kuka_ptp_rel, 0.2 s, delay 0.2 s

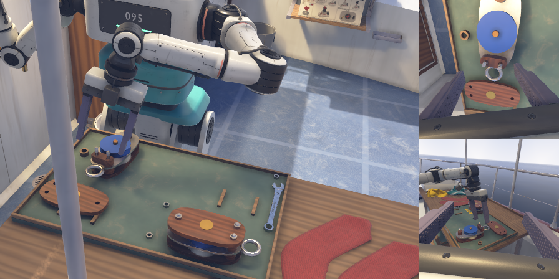R joints -4 40 80 138 -45 89 -5, 252 -279 332, 60 80 -7, 79 -60 -7, 128. L joints 93 30 -79 104 -88 87 -99, 458 46 110, 13 -22 -97, -10 97 -24, 91. Torso joints 296. Base. Camera 1278 471 770, -80 -17 -58, -26 96 8

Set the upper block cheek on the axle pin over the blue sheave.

L: PTP_REL {A1 -0.19, A2 -1.27, A3 0.26, A4 -4.57, A5 1.16, A6 0.18, A7 4.93}
